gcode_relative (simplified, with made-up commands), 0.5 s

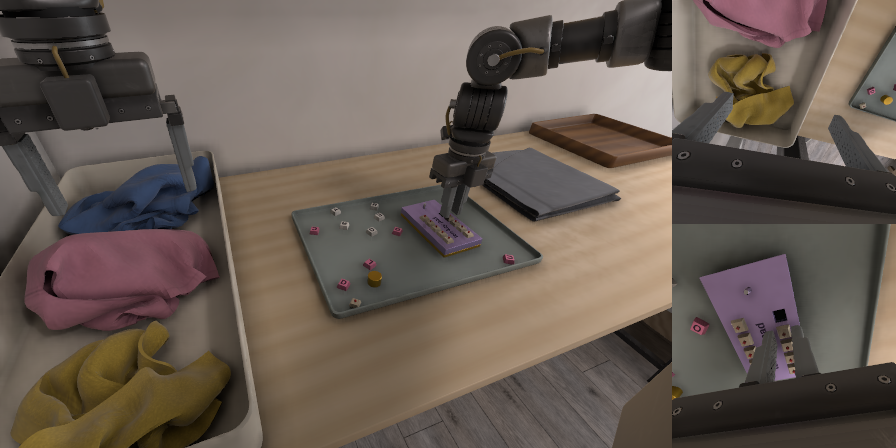R 415 -548 51, 0 0 -100, -39 -92 0, 18. L 550 -35 252, 0 0 -100, -36 -93 0, 110. Camera 192 21 423, 56 -58 -59, -71 -70 1

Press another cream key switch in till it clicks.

T1 G91 G1 X0.2 Y-0.1 Z-4.0 A0.0 B0.0 C0.0 S8.4
